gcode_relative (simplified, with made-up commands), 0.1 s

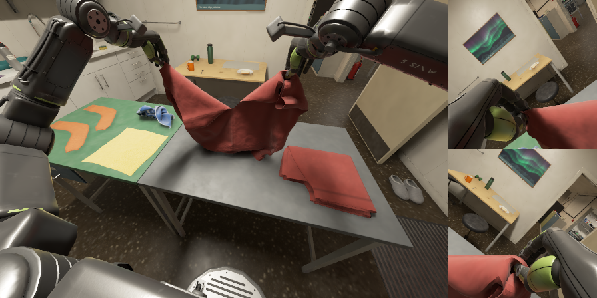R 603 -41 1181, 41 6 -91, 90 14 41, 0, tips 18 47 121, 19 61 126, 4 58 125, -13 51 121, -28 53 109. L 602 376 1181, 41 -3 -91, -91 8 -41, 0, tips 13 -52 119, 24 -59 127, 3 -55 125, -12 -49 122, -28 -51 110. Base. Head 15 44. Camera 103 23 1329, 70 19 -69, 26 -97 0

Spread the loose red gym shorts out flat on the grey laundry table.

T1 G91 G1 X-9.9 Y-0.3 Z-9.5 A-0.1 B1.1 C0.0 S0.0
T2 G91 G1 X-9.3 Y-0.1 Z-9.7 A0.0 B0.9 C0.1 S0.0
